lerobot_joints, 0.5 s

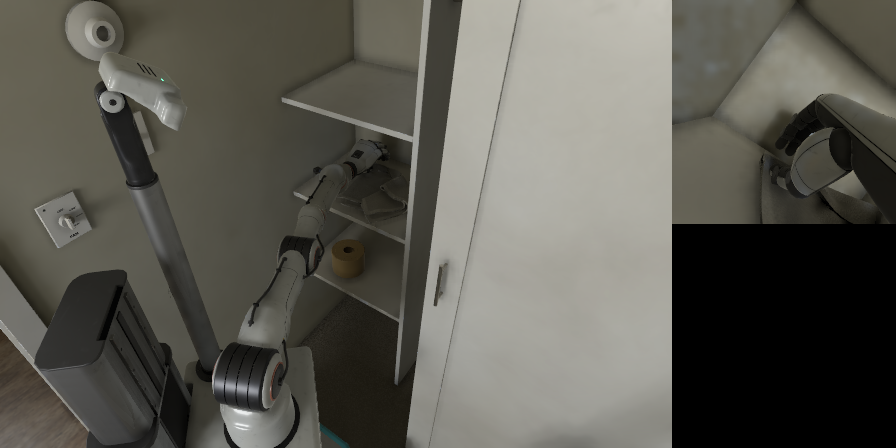R joints -70 85 15 -103 27 93, 491 942 891, 49 53 -70, 47 51 72, 27, tips 22 44 175, 30 92 178, 6 92 178, -18 93 172, -39 96 155. Torso joints 425. Camera 206 -502 1798, 7 77 -64, 99 -13 -4
{"j1.pos": -70.3, "j2.pos": 84.6, "j3.pos": 15.5, "j4.pos": -102.5, "j5.pos": 26.5, "j6.pos": 92.8, "grip.pos": 20, "thumb_x.pos": 21.7, "thumb_y.pos": 43.6, "thumb_z.pos": 175.0, "index_x.pos": 30.0, "index_y.pos": 92.3, "index_z.pos": 178.2, "middle_x.pos": 5.8, "middle_y.pos": 92.2, "middle_z.pos": 178.0, "ring_x.pos": -18.1, "ring_y.pos": 93.1, "ring_z.pos": 172.4, "little_x.pos": -39.1, "little_y.pos": 95.8, "little_z.pos": 155.2, "t1.pos": 424.5}

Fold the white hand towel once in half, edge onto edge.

{"j1.pos": -70.3, "j2.pos": 78.0, "j3.pos": 25.3, "j4.pos": -109.9, "j5.pos": 27.8, "j6.pos": 100.3, "grip.pos": 32, "thumb_x.pos": 20.8, "thumb_y.pos": 27.3, "thumb_z.pos": 178.5, "index_x.pos": 30.1, "index_y.pos": 92.6, "index_z.pos": 178.2, "middle_x.pos": 5.8, "middle_y.pos": 91.9, "middle_z.pos": 177.9, "ring_x.pos": -18.2, "ring_y.pos": 93.2, "ring_z.pos": 172.4, "little_x.pos": -38.8, "little_y.pos": 95.8, "little_z.pos": 155.5, "t1.pos": 424.3}
